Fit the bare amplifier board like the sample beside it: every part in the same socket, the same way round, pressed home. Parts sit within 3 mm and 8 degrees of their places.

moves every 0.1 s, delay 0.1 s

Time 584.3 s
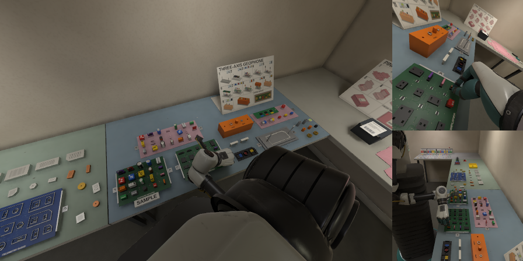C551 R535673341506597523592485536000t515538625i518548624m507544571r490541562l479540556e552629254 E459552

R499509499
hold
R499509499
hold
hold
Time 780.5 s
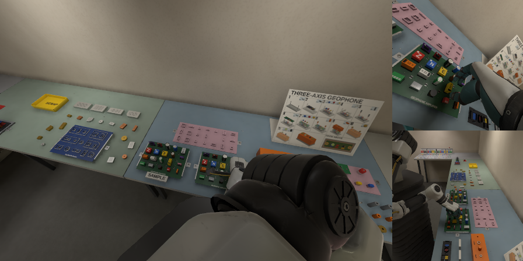C551 R543660318505600502533496594042t515518625i524575626m506575625r490540566l479539560e586604235 E459552

R517477485500535503500
R516483486500532502500
R512489489500525502500
R507494493500517501500
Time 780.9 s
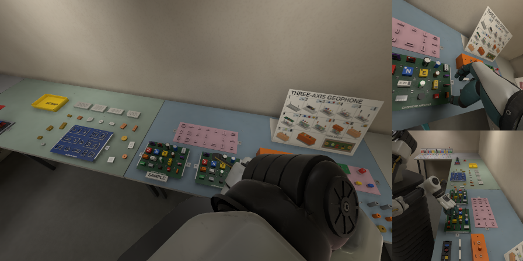C551 R550651312501600500573499569050t515514625i523579626m506579625r490540566l479539560e586605235 E459552

R503497497499509500500
hold
hold
hold
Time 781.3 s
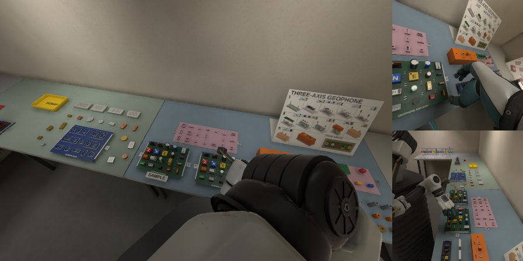C551 R552651311500600500580500560050t515514625i523579626m506579625r490540566l479539560e586605237 E459552

hold
hold
hold
hold
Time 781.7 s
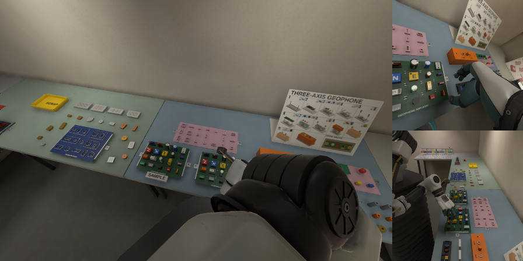C551 R552651311500600500580500560050t515514625i523579626m506579625r490540566l479539560e586605237 E459552

hold
hold
hold
hold
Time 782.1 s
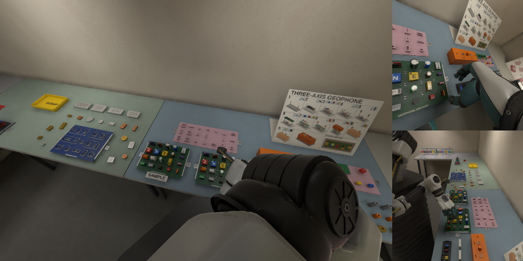C551 R552651311500600500580500560050t515514625i523579626m506579625r490540566l479539560e586605237 E459552

done
